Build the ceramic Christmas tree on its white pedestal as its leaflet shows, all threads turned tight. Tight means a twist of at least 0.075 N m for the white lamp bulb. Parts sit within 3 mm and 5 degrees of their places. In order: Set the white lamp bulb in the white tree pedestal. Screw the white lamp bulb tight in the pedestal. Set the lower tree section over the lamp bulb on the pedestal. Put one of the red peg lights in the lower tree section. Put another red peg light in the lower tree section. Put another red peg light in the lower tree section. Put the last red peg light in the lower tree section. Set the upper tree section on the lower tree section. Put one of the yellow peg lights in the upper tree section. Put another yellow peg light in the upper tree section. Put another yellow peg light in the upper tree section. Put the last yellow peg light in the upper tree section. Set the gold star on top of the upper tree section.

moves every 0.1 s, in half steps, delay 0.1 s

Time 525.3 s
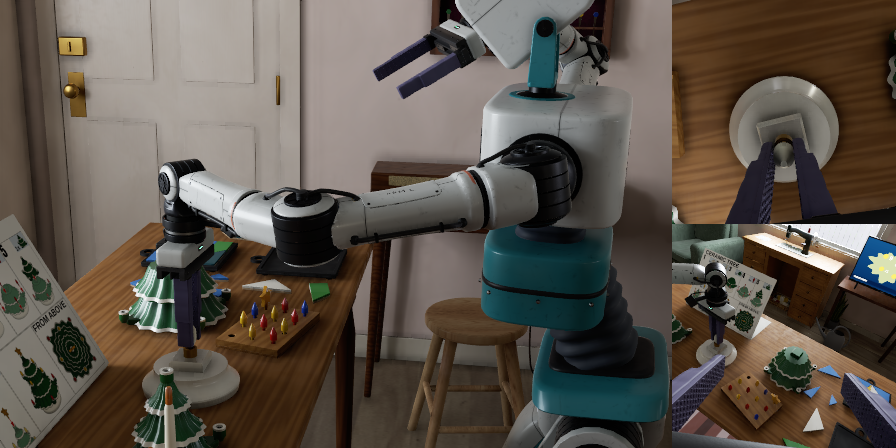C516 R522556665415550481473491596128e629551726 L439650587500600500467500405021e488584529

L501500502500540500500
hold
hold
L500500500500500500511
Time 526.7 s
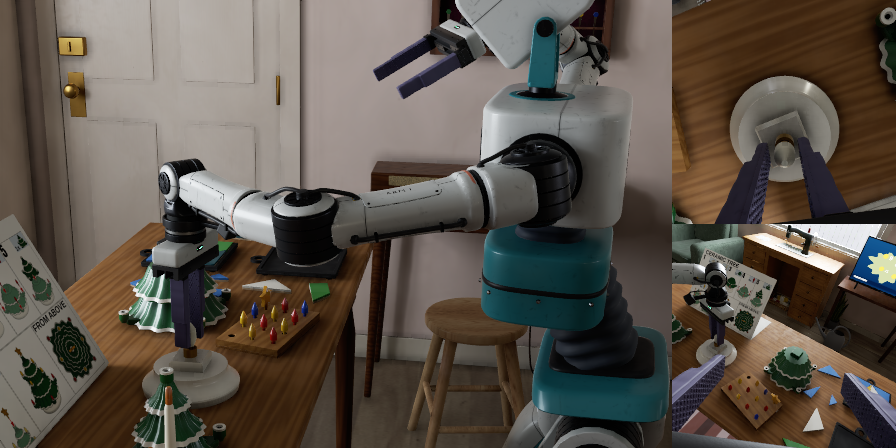C516 R522556665415550481473491596128e629551726 L439650587500600500482500402032e488585529

L500500500500392500500
L500500500502394499500
L500500500502394499500
L500500500500392500500
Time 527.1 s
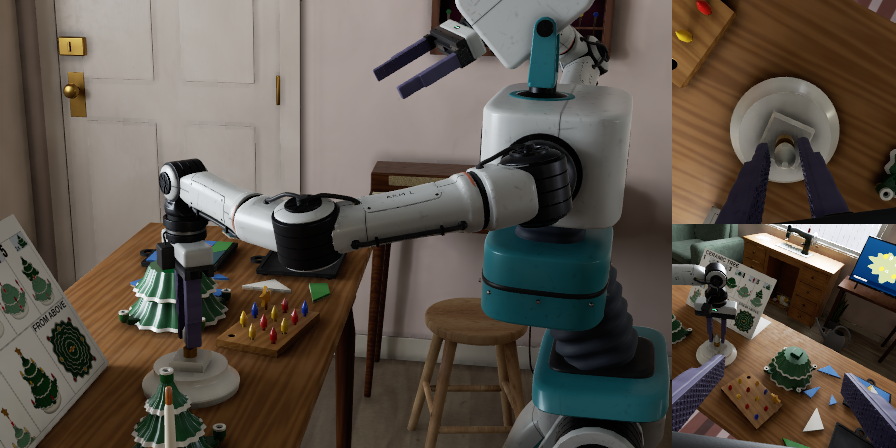C516 R522556665415550481473491596128e629551726 L439650587500600500551500414032e489586529

L500500500500392500500
L500500500500394500500
L500500500500394500500
L500500500500392500500
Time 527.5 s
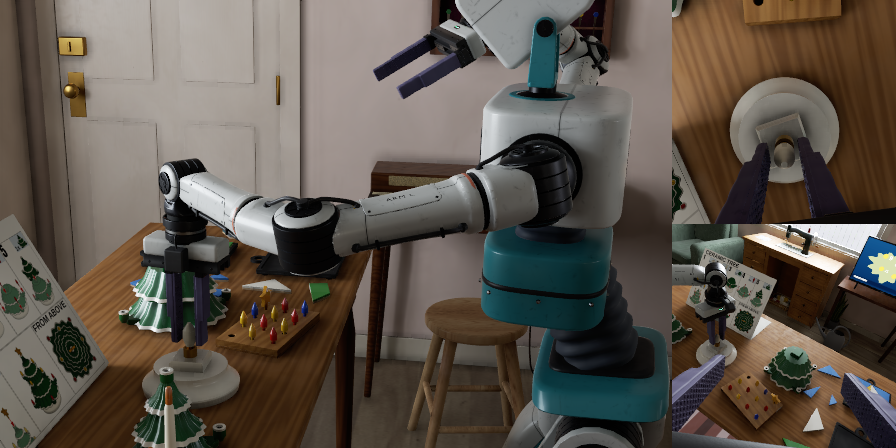C516 R522556665415550481473491596128e629551726 L439650587500600500598500478032e489587530

L500500500503392501500
L500500500501394502500e503516501
L500500500500394500500
L500500500502392499500
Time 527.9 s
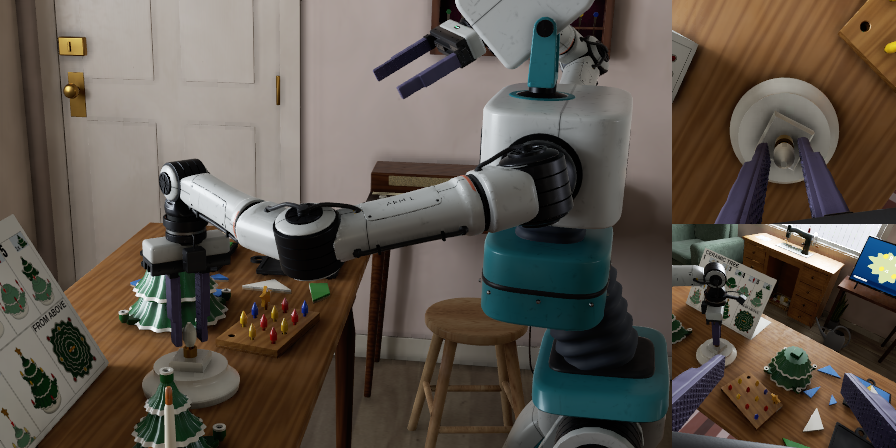C516 R522556665415550481473491596128e629551726 L440650587499600500577500564032e489590530

L500502500502392499500
L500500500500394500500
L500500500500394500500
L500500500500392500500
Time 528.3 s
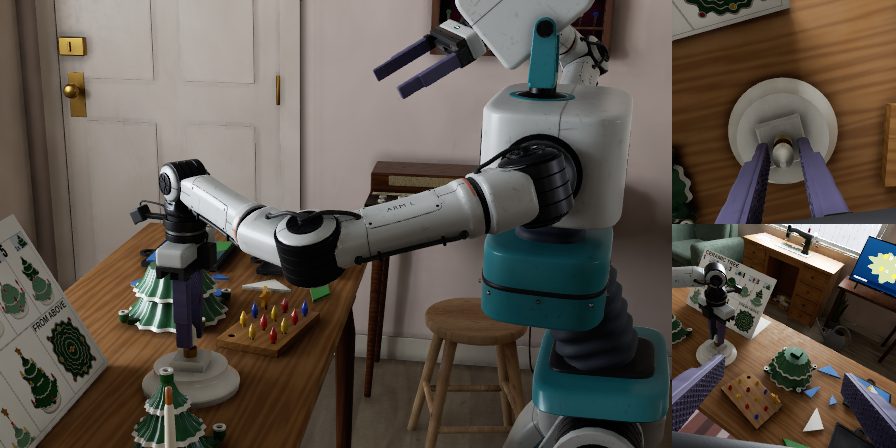C516 R522556665415550481473491596128e629551726 L439650587499600501506499600032e490592531

L500500500499392498500
L500500500502394499500
L500500500500394500500
L499500498500392500500
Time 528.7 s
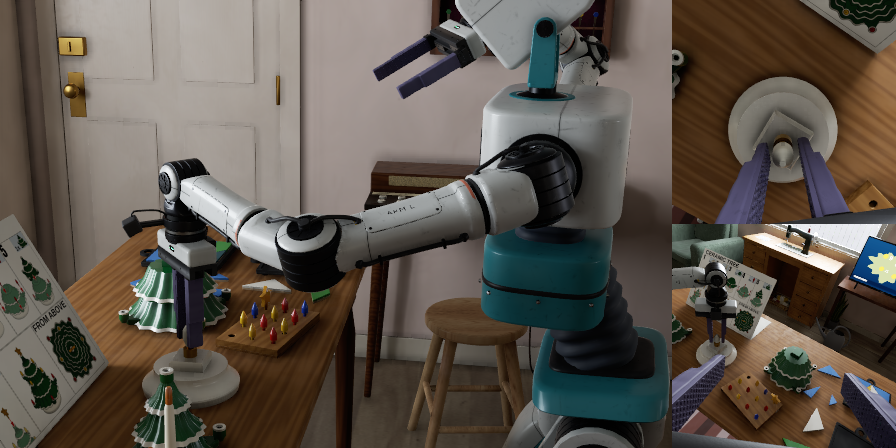C516 R522556665415550481473491596128e629551726 L439650587499600501439499579032e490593531

L501500502500392500500
L500500500500394500500
L500500500502394499500
L500502500502400499500
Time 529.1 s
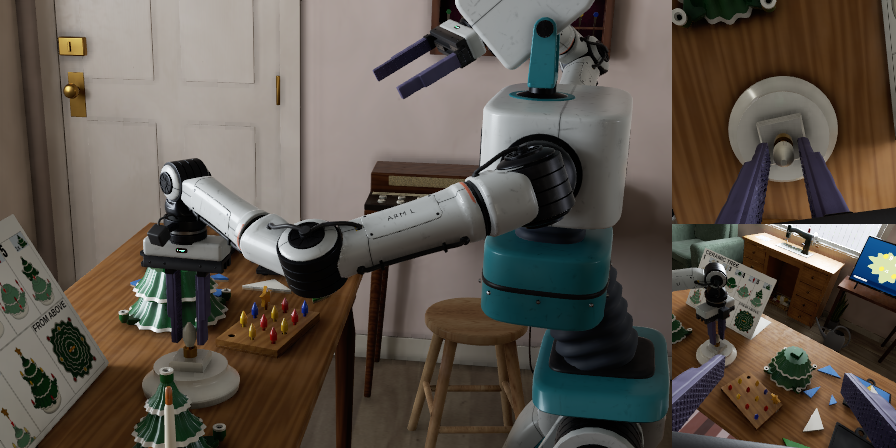C516 R522556665415550481473491596128e629551726 L439650587499600500401499510032e490595532

L502502499499438498500
L500500500500478500500
hold
L500500500500500500485
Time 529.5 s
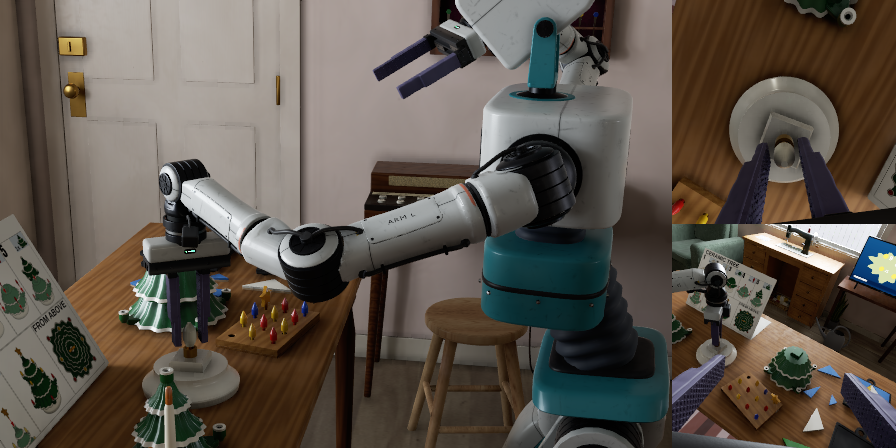C516 R522556665415550481473491596128e629551726 L439650587499600501407500463032e491597533

hold
hold
hold
L500500500500508500500
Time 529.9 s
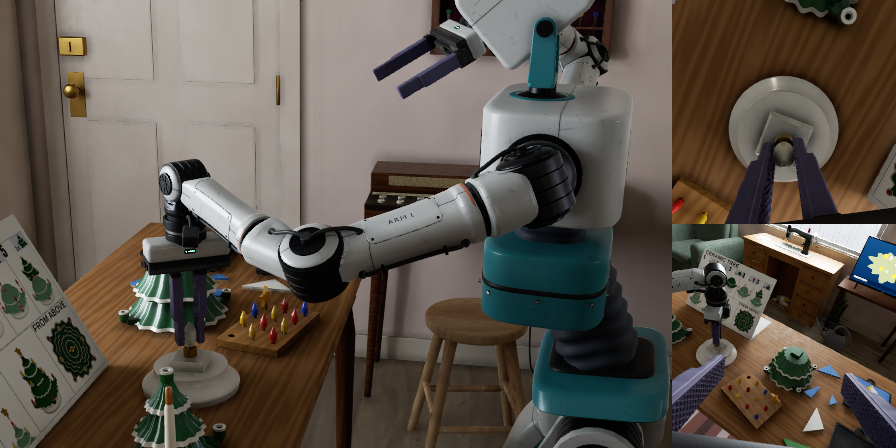C516 R522556665415550481473491596128e629551726 L439650587499600501407500463021e491597533

L500500500500544500500
L500500500500582500495
L500500500498600501500
L500500500498602501500
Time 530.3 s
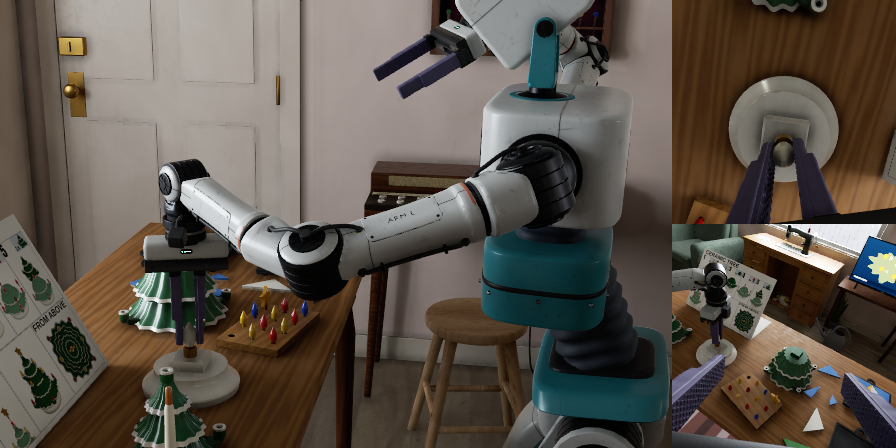C516 R522556665415550481473491596128e629551726 L439650587500600501400500494021e490596533

L500500500500602500500
L500500500500602500500e501496494
L500500500501602502500
L500500500501602502500
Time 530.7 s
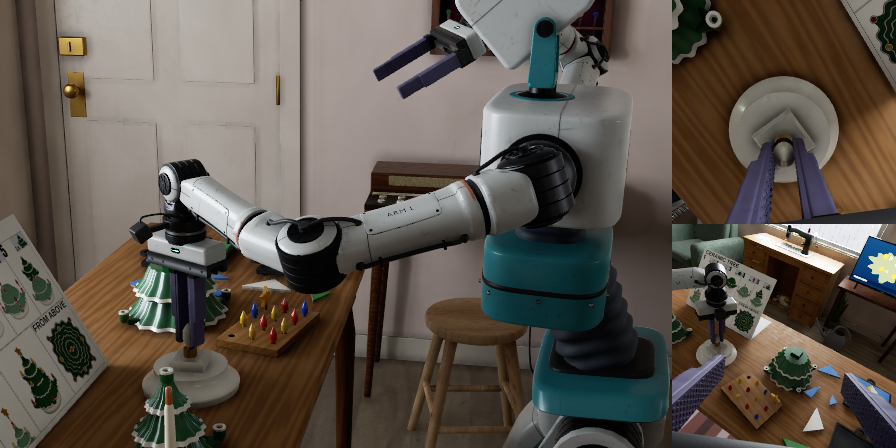C516 R522556665415550481473491596128e629551726 L440650587500600500425500566021e490594532

L498500501500604500500
L498500501498604501500
L498500501501602502500
L498500501501602502500
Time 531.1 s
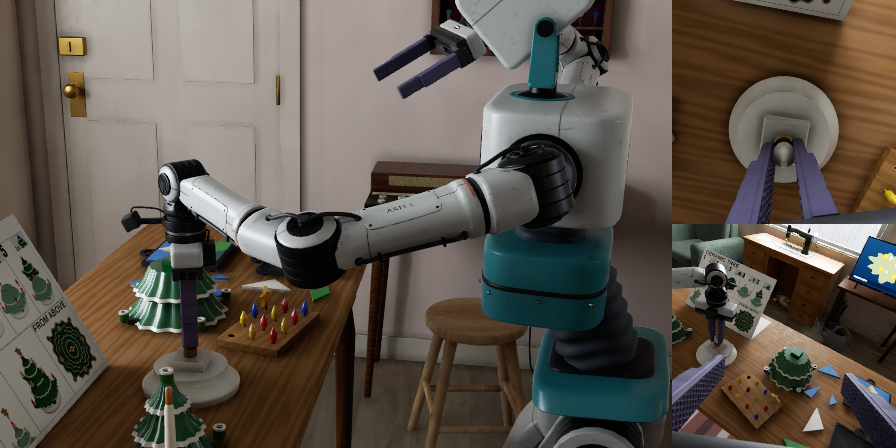C516 R522556665415550481473491596128e629551726 L440650586500600500503500600021e489591531

L498500501500602500500
L498500501500602500500
L498500501501602502500
L499500503501604502500
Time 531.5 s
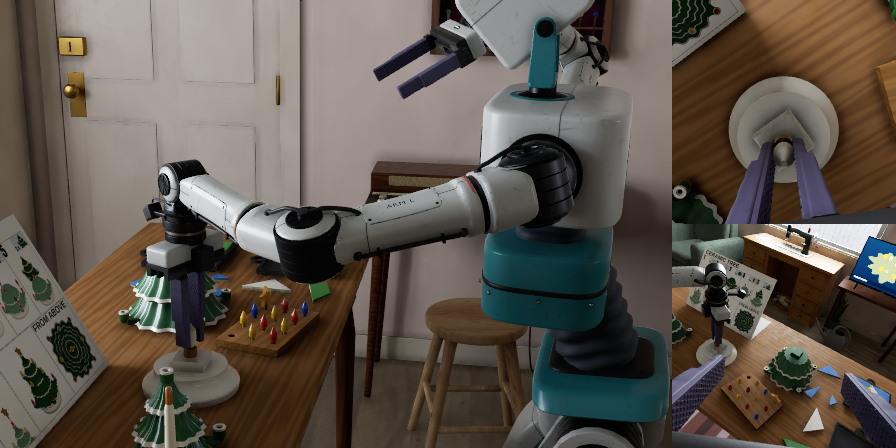C516 R522556665415550481473491596128e629551726 L440650586500600500565500576021e489590530

L499500503501604502500
L499500503500602500500
L499500503498604501500
L500500500498604501500
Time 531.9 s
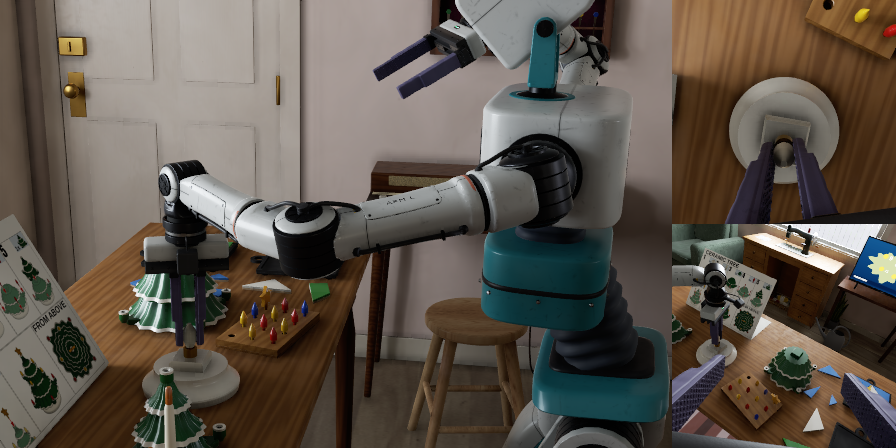C516 R522556665415550481473491596128e629551726 L439650587500600500600500499021e489587530

L500500500500604500500
L499500498500604500500
L499500498500604500500
L497500499500604500500
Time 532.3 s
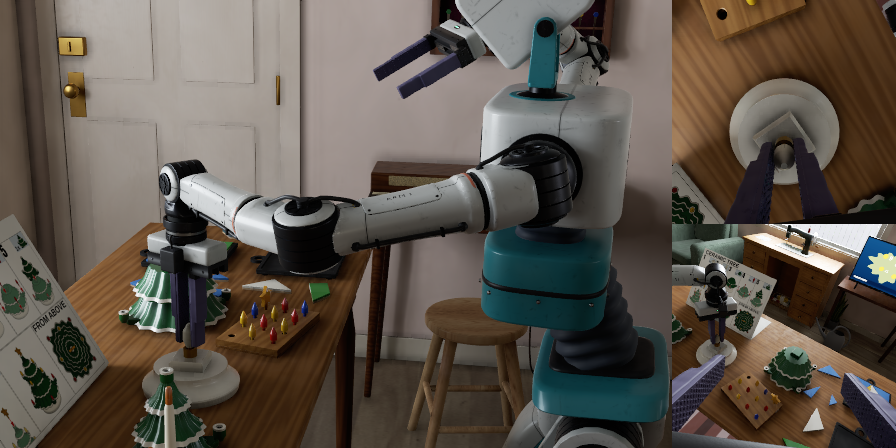C516 R522556665415550481473491596128e629551726 L440650587500600500577500436021e489586529

L498500501498604501500
L501500502499604503500
L500500500501604502505
L498500501500596500504
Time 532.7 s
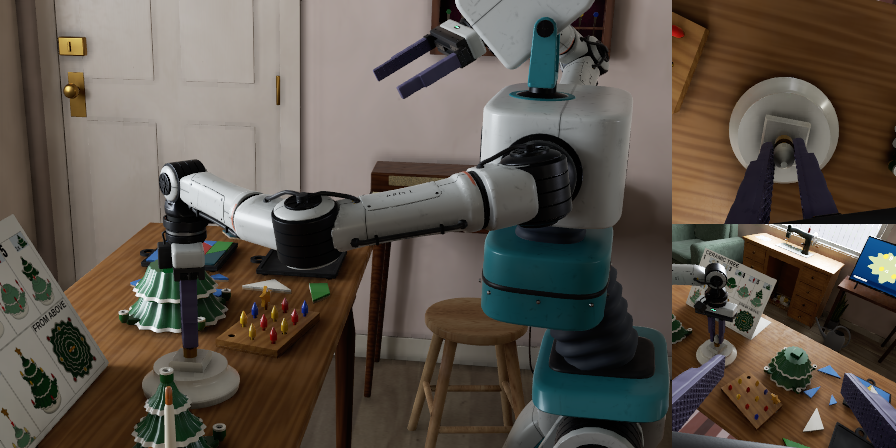C516 R522556665415550481473491596128e629551726 L440650586499600500500500400022e488584529

L498500501500560500500
L501500502500522500500
hold
hold
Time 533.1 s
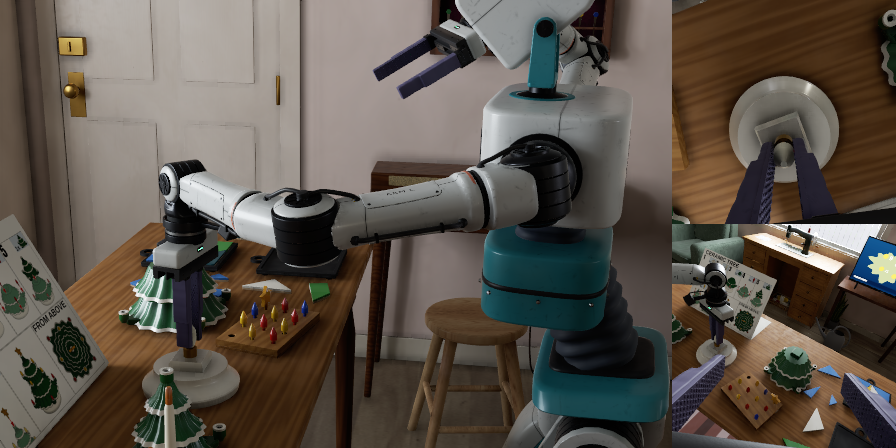C516 R522556665415550481473491596128e629551726 L439650587499600500465500406021e488584529

hold
hold
L500500500500502500511
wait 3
L500500500
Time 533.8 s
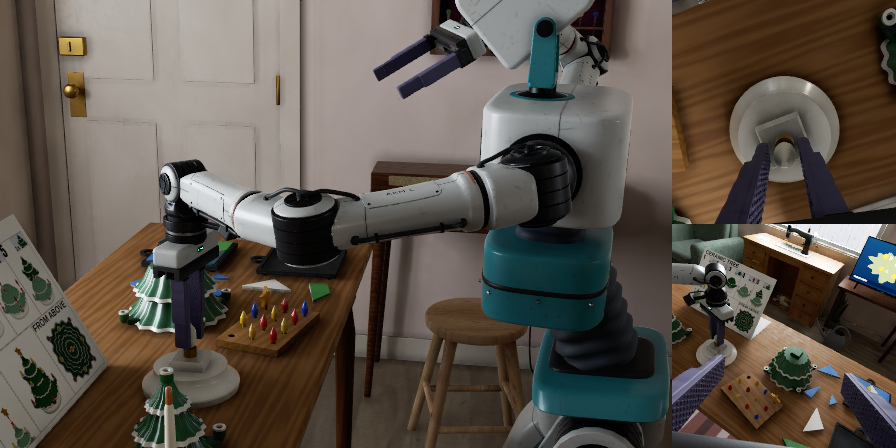C516 R522556665415550481473491596128e629551726 L439650587499600500464500407032e488584529

hold
L500500500500476500500
L500500500500432500500
L500500500502400499500
L500500500502392499500
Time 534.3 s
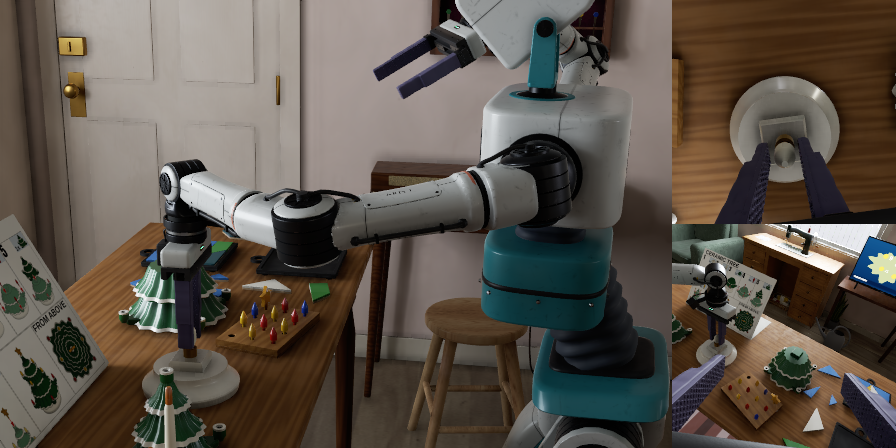C516 R522556665415550481473491596128e629551726 L439650587499600501508501400032e488585529

L499500498500392500500
L500500500500392500500e502514503
L500500500502390499500
L500502500502390499500
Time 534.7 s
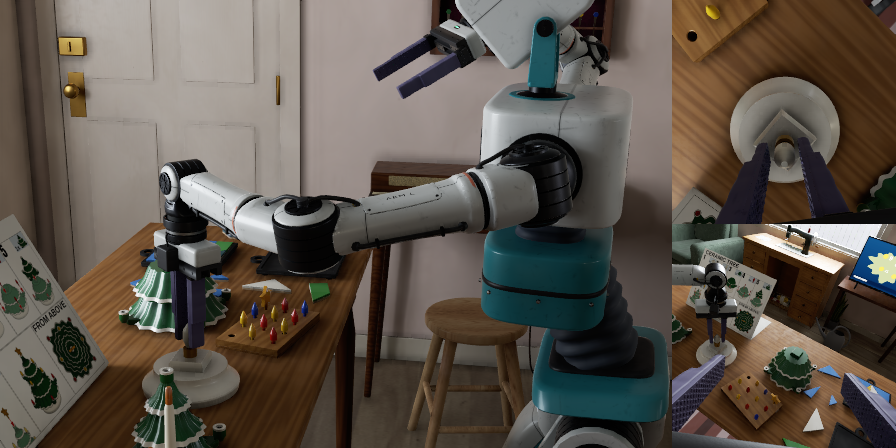C516 R522556665415550481473491596128e629551726 L439650587499600500572501430032e489586529

L500500500500392500500
L501500502500392500500
L500500500500416500500
L500500500500460500500
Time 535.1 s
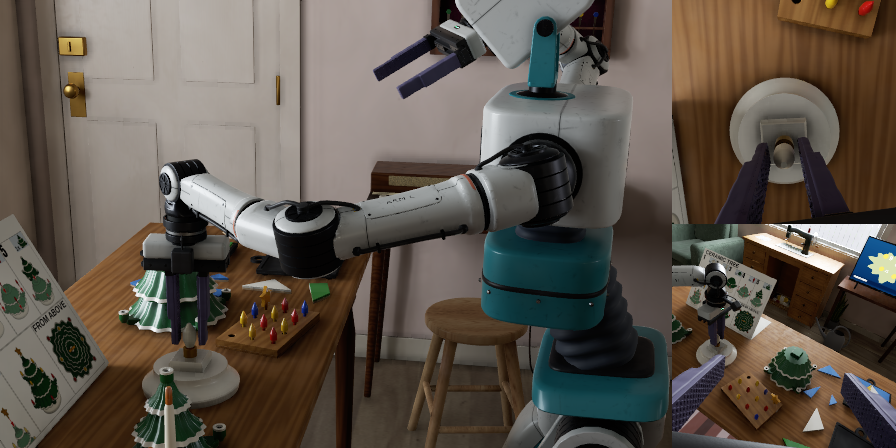C516 R522556665415550481473491596128e629551726 L439650587499600500600501503032e489588530

L500500500
hold
hold
hold
R493496514494504502500 L500482500
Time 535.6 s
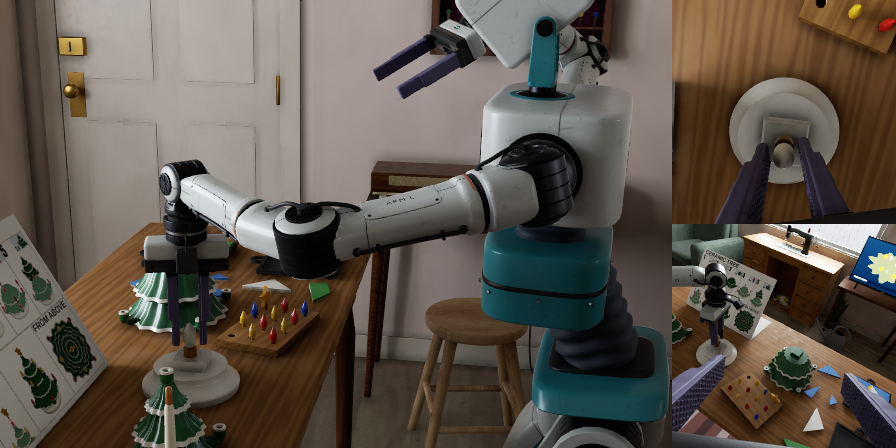C516 R522556665415550481473491596128e629551726 L439650587499600500599501513032e489588530

R485492531489506505500 L500464500
R475488552481510508500 L501458497
R466488568475514509496 L500462493
R462494580472518511500 L502470475
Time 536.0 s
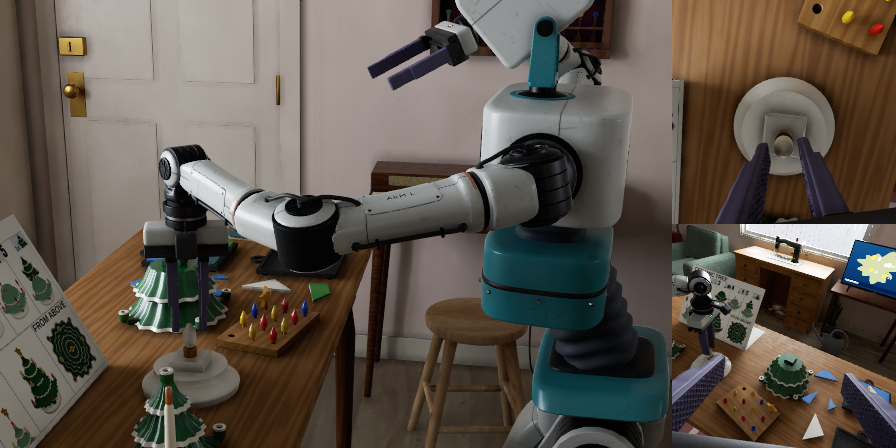C516 R517554674412544481479501598128e627559729 L440643586499600500599501513032e489586529

R459502587471518510489 L510482453
R455512589470518505500 L524490431
R452524587472518504492 L538496420
R451534582471518503500 L549488422
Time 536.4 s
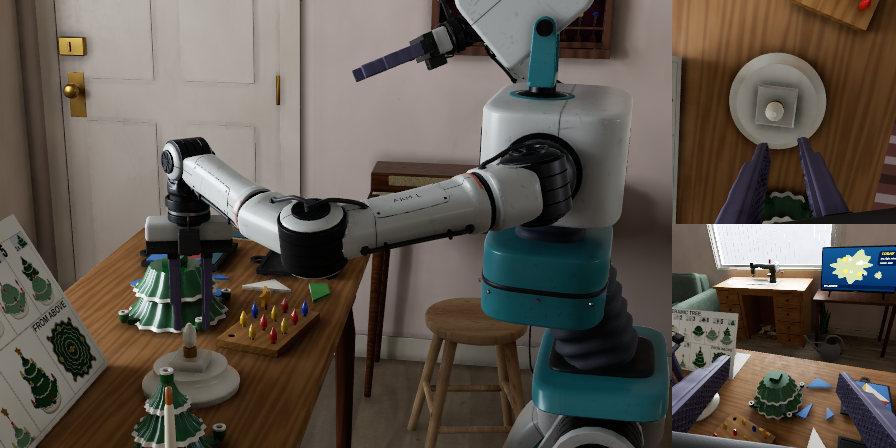C516 R507556695407534484492525597110e619583732 L445639572499600500599501513032e492585515

R448544577472516501493e498538494 L557474429
R443554571475514498500e501516497 L560462435
R443558559478512495494e498496501 L557456441
R451550542482510495500e505480504 L545460456
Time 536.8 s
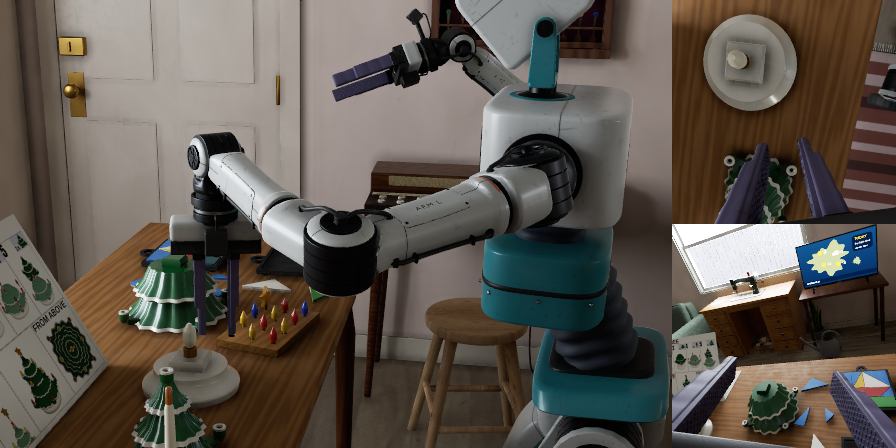C516 R496566708407533486501542591097e618588731 L456633559498600500599502513032e499583502

R460542526488508496500e503462505 L534468471
R465538523489506498500e501472504 L528472477
R461546521488506496493e465532501 L525474479
R448560515487506492500e434570498 L521476481
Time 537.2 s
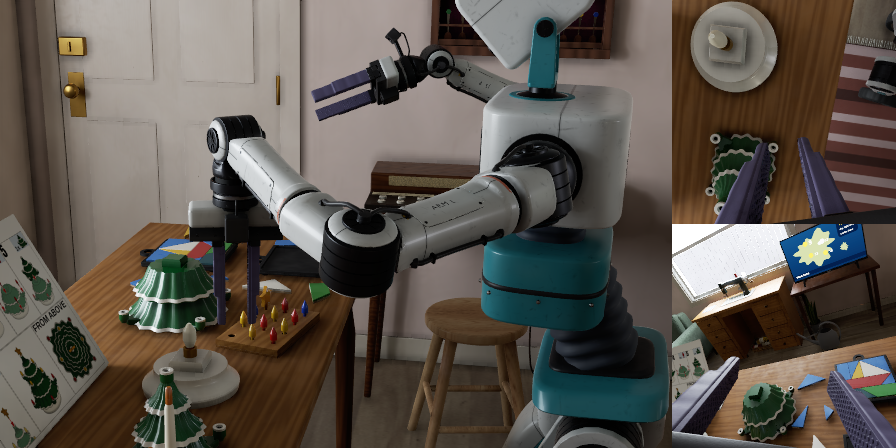C516 R487576715407534488508551586090e619583732 L463626553499600500599501513032e504580493

R432572506488504489493 L517482486
R430578498488504486500
R431578490490504485494 L502498499
R432576480493502486500 L500500500
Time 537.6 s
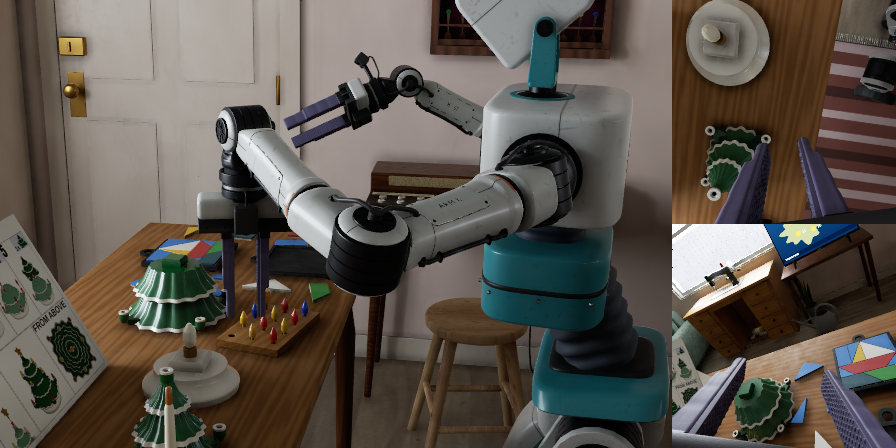C516 R471594715411543486516559580077e598599729 L466623550499600500599501513032e506578491

R434574469496500486493
R437572462498500487500
R438570457500500486494
R438566450503500483500
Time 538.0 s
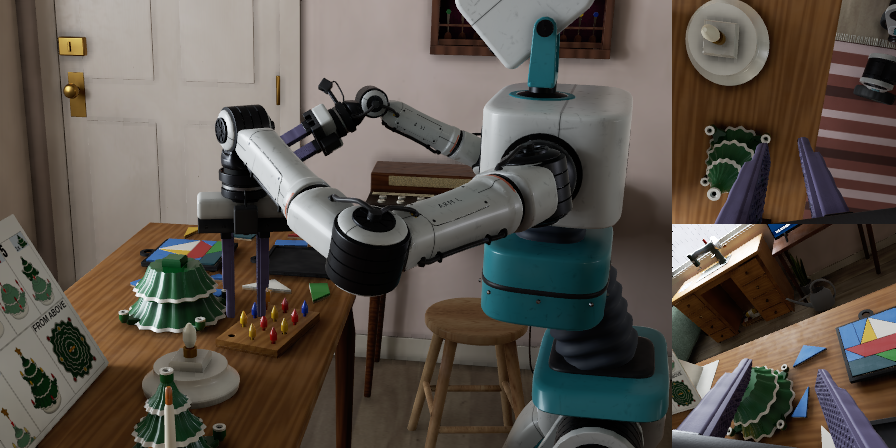C516 R456610707416552485522558579064e581606723 L466623550499600500599501513032e506578491

R441562443506498484496
R444558436510496486500
R446554432515496486500
R447548430517496486500
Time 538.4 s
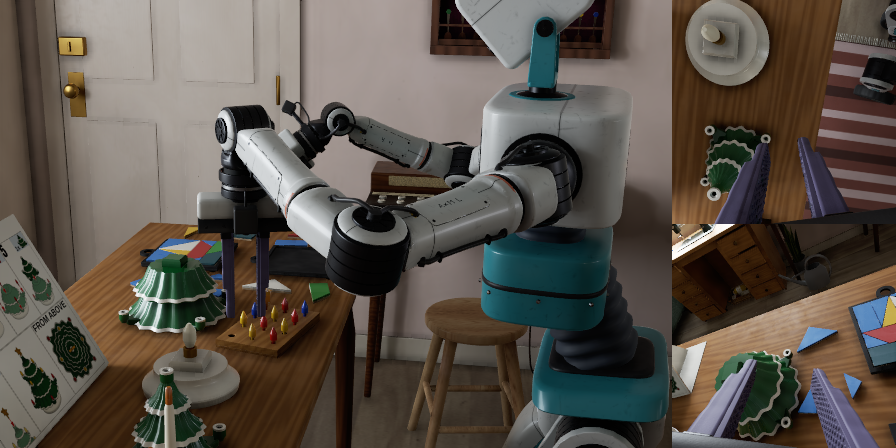C516 R445622695422562486526551582060e568608717 L466623550499600500599501513032e506578491

R449542426520494487500
R451536425526494488500
R453526425531494489500
R456516429533494493500
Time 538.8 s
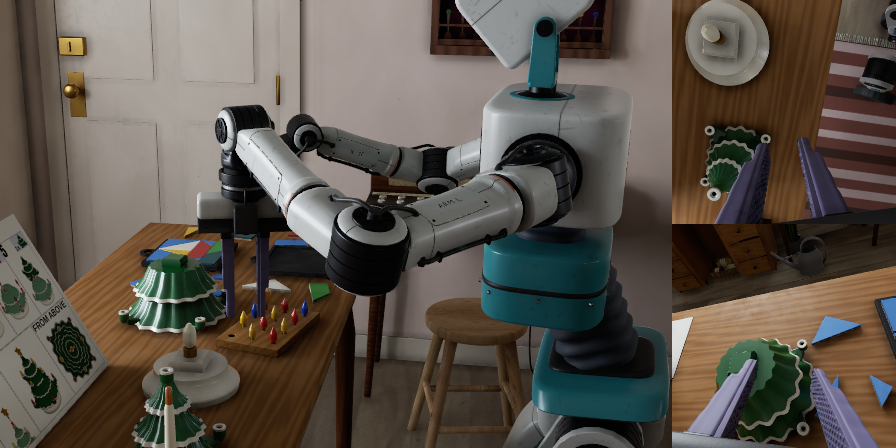C516 R433631676430572496526530592060e548605702 L466623550499600500599501513032e506578491

R459504438534494497500
R466494448533494500500
R474488460529496500500
R480488473520496501500
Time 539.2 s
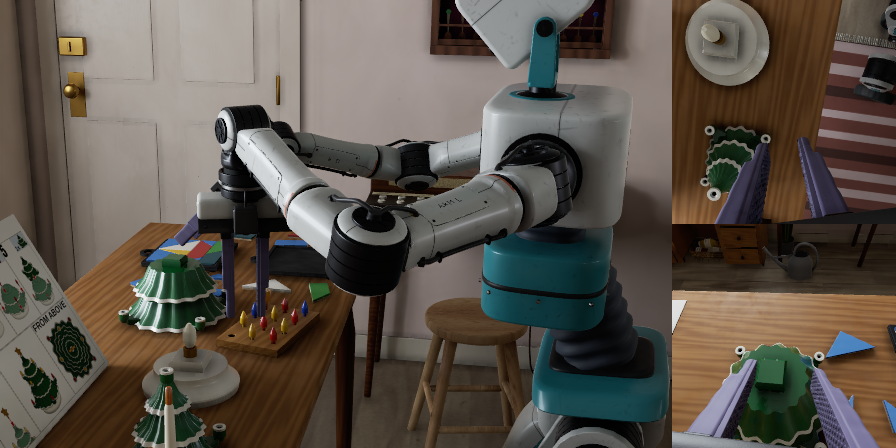C516 R425631665431572510522508597060e539601692 L466623550499600500599501513032e506578491

R487492484513498501500e486482485
hold
hold
hold
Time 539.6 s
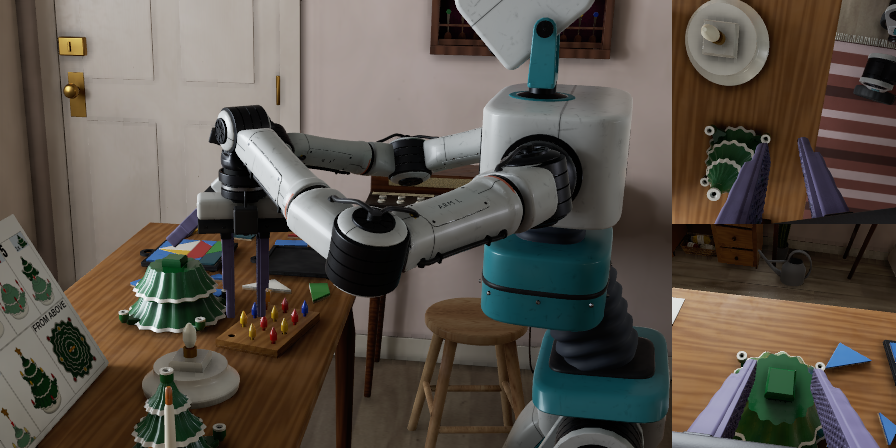C516 R423630663431571515521500598060e535597687 L466623550499600500599501513032e506579491

hold
hold
R500502500
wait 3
R493516500e496494498
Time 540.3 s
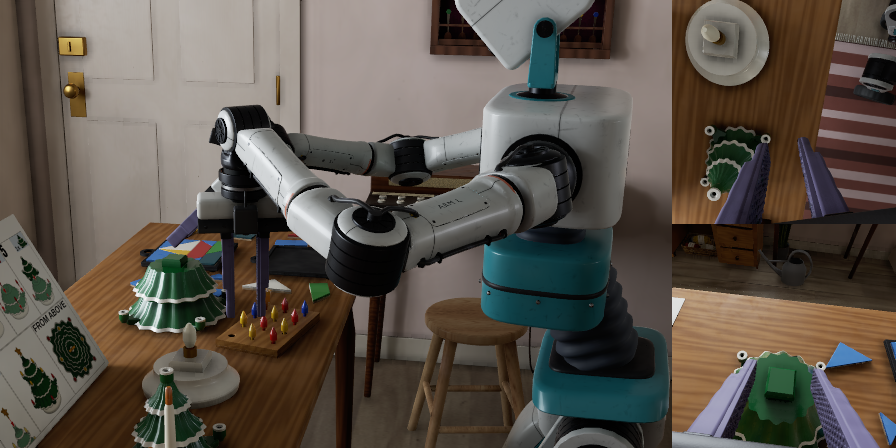C516 R423630663431571515521500598060e535597687 L466623550499600500599501513032e506579491

R484532501e494490494
R481538503
R486538504
R494534502
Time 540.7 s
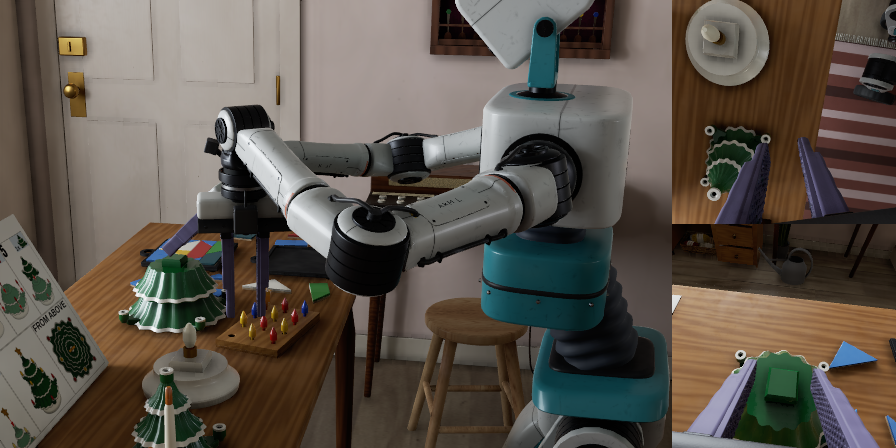C516 R420636663431571515521500598060e534596686 L466623550499600500599501513032e506578491

R498526501
R500514500
hold
hold
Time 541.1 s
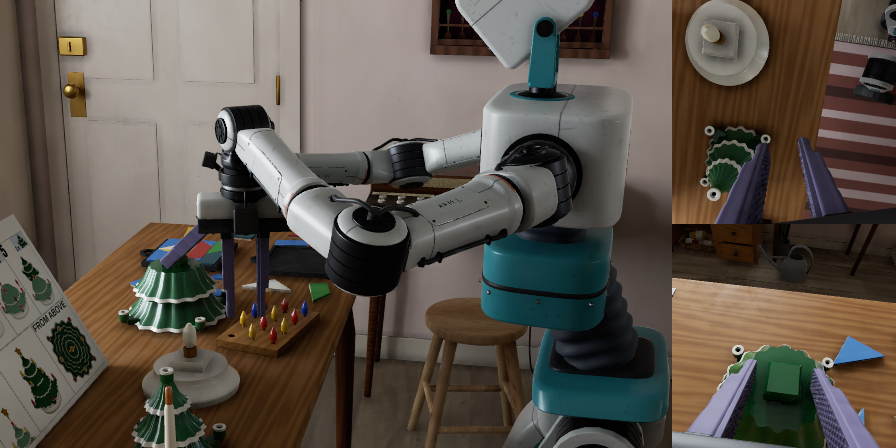C516 R420641663431571515521500598060e534598685 L466623550499600500599501513032e506578491

R500500500502500499460
R500500500502500499460
R500500500500500500460
R500500500
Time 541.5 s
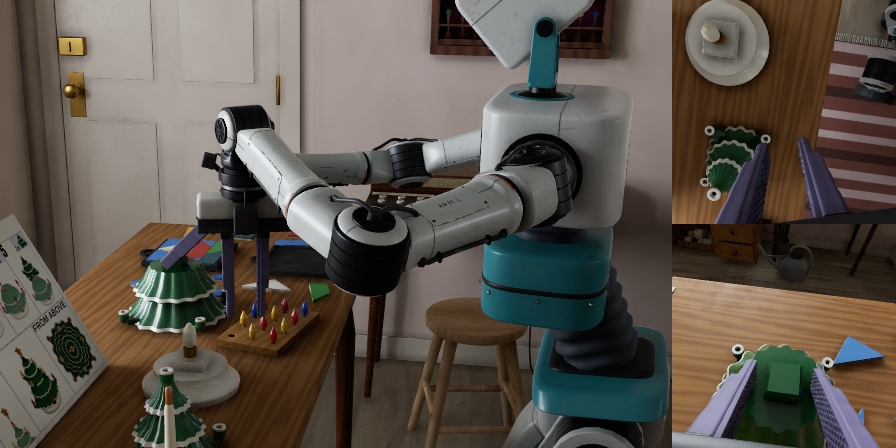C516 R420641663431571515521499598059e534598684 L466623550499600500599501513032e506578491

R500500500500500500460
R499500498500500500490
R500500500500500500490
R500500500500500500490
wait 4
R499482498
R501462497500498500500
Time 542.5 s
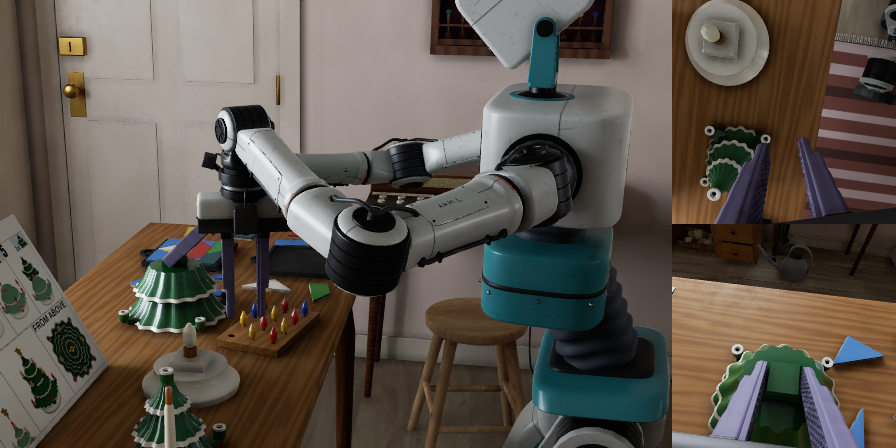C516 R420641663431571515521500598038e534598684 L466623550499600500599501513032e506578491

R501446490501490502500
R507442481499482503500
R514444474499474503500
R517438467499468503500
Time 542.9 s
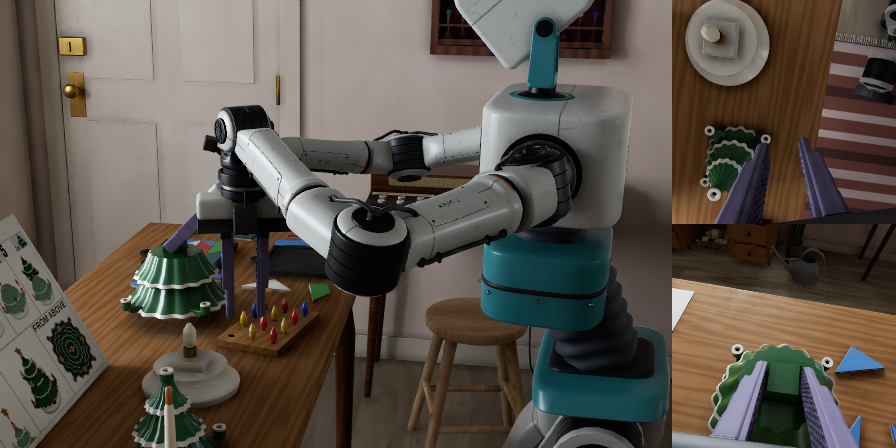C516 R421632660431572508511500599038e534595687 L466623550499600500599501513032e506578491

R521438462501464502500
R526440459501464502500
R529442457499464503500
R535444455499462503500
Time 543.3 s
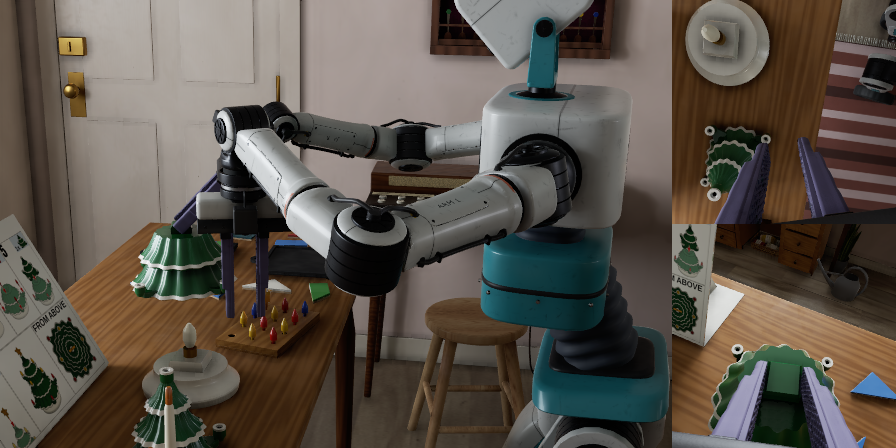C516 R427619651431572486481500598038e537591695 L466623550499600500599501513032e506578491

R538446456499462503500
R538450456501464502500
R538452456501466502500
R538456459499468503500
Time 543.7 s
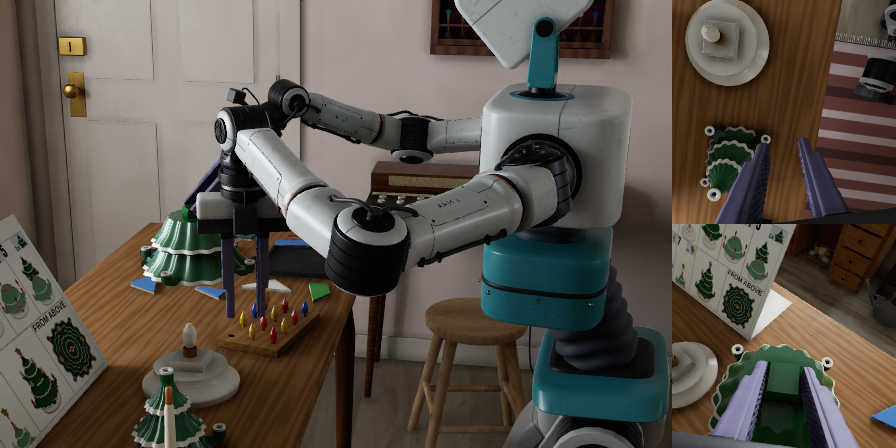C516 R435608641438571468454500589038e538587698 L466623550499600500599501513032e506578491

R531466470498476501500
R520474480498484501500
R510486489499492503500
hold
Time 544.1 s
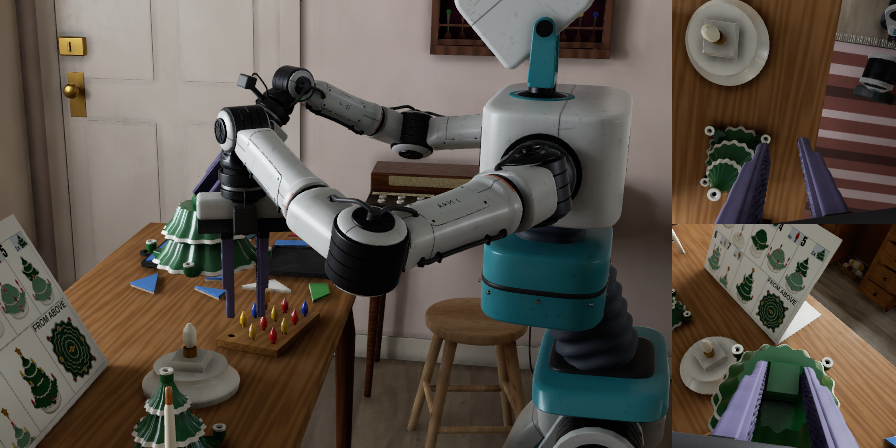C516 R440604636442571459442500582038e538586699 L466623550499600500599501513032e506578491

R501496502500500500500
hold
hold
hold
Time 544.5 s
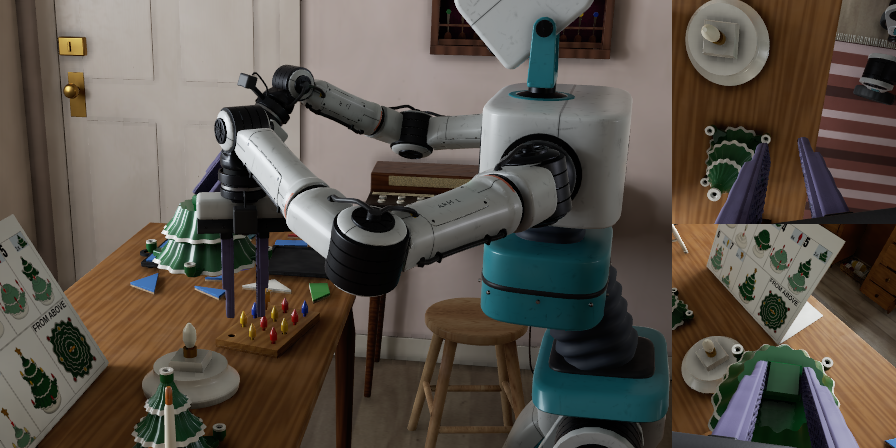C516 R440604636443571460442500582038e538586698 L466623550499600500599501513032e506578491

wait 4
B501500505
B507500518
R501494497 L501500497 B515500536
B522501551
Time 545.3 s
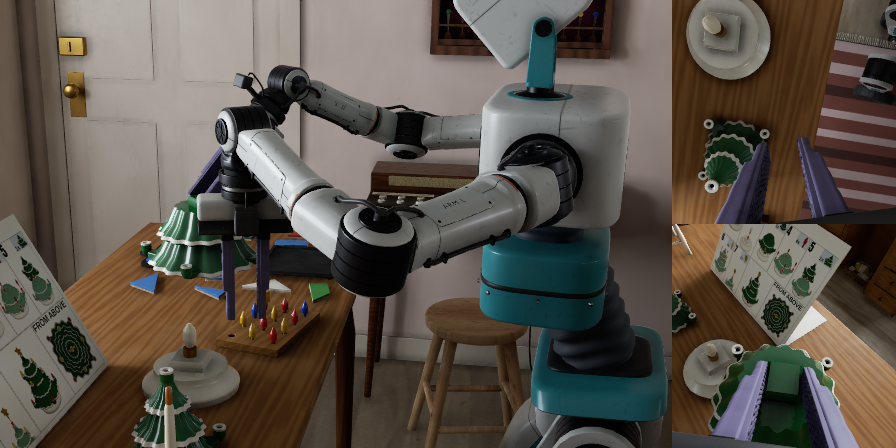C516 R435603629445571456438500578038e530586696 L466623544499600500598501518032e509578487

B525502558
R501496497 L501500497 B525501557
B521501549
B515501535
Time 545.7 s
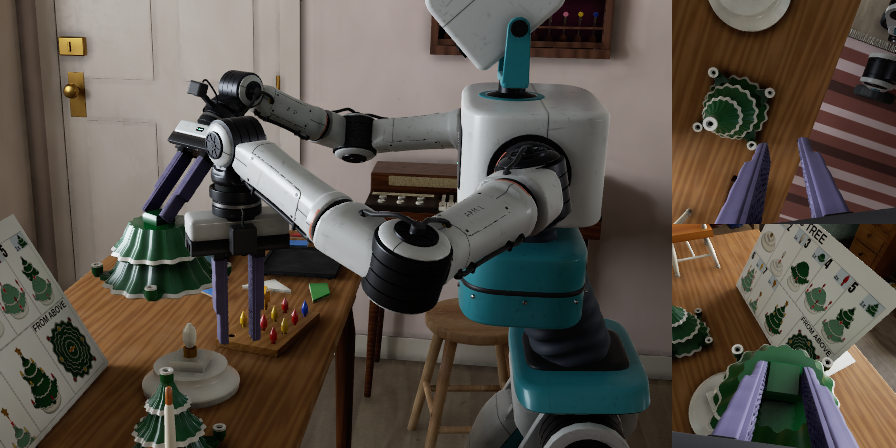C516 R421604603453571448425500567038e503586686 L466623525499600500594501534032e519578476

B507500517
R504492507 L502498503
L502496506500500500500
R502494503 L501498502
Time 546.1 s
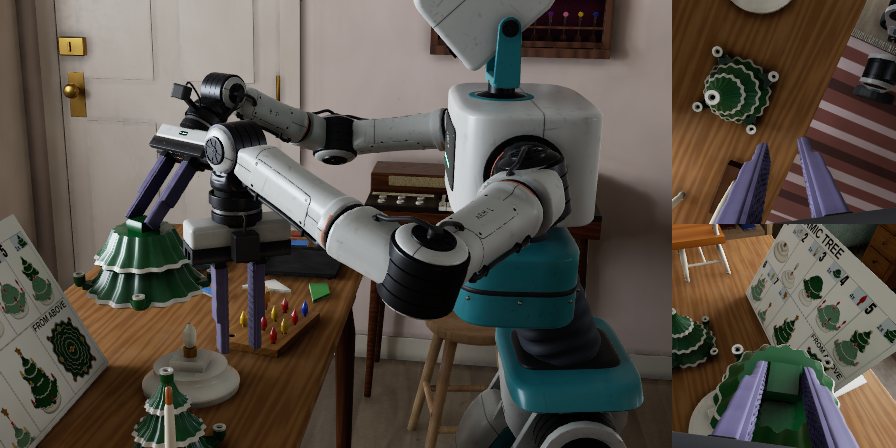C516 R420603599454571447424500565038e499586684 L466623522499600500593501537032e521578474

R501496497498500501500
hold
hold
R498498516498494501500
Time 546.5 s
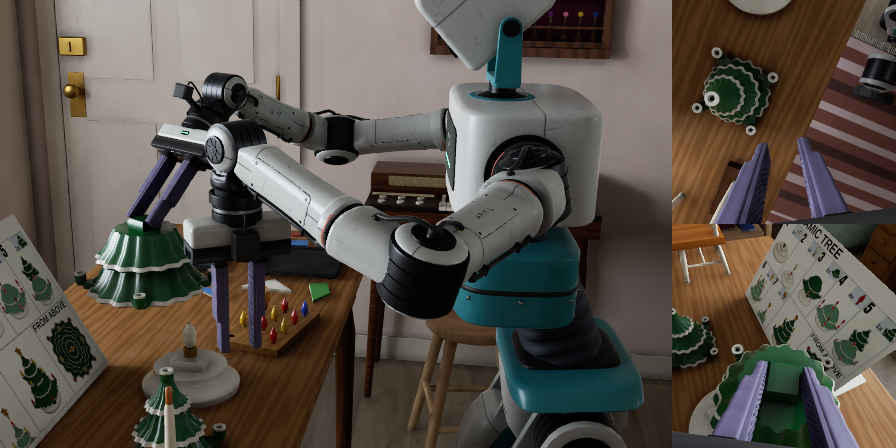C516 R420603599454571446424500565038e499586684 L466623522499600500593500537032e520578475

R495500532500490500500
R490500550500484500500
R488498555499482503500
R490500547499486503500
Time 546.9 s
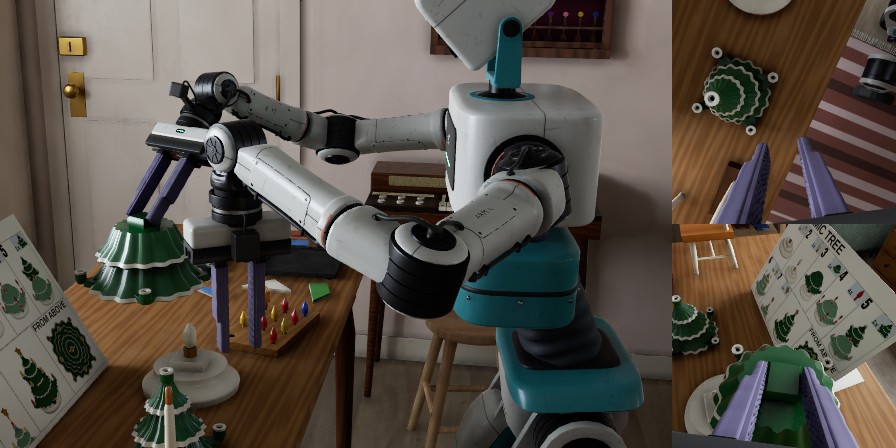C516 R418604607460571442418500557038e500586687 L466623522499600500593500537032e520578475

R495500532500490500500
R498496516
hold
hold
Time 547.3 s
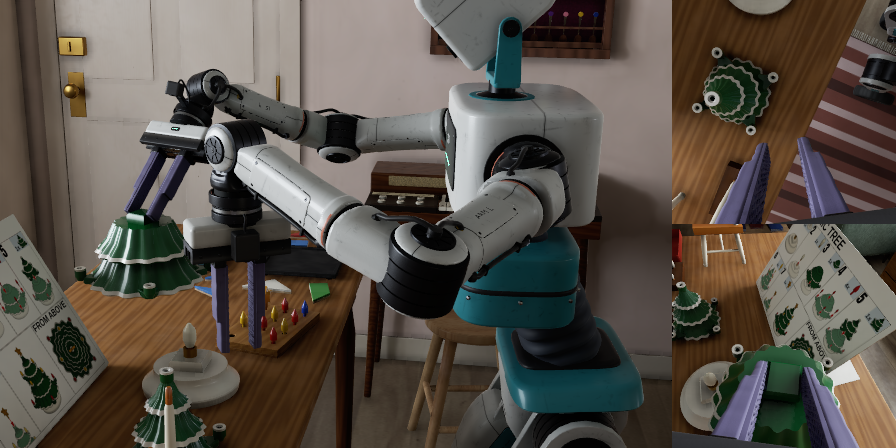C516 R417605613464571440414500552038e501586689 L466623522499600500593500537032e520578475

R513498484498492501500
R529500464498484501500
R547500440500478500500
R560502427500472500500
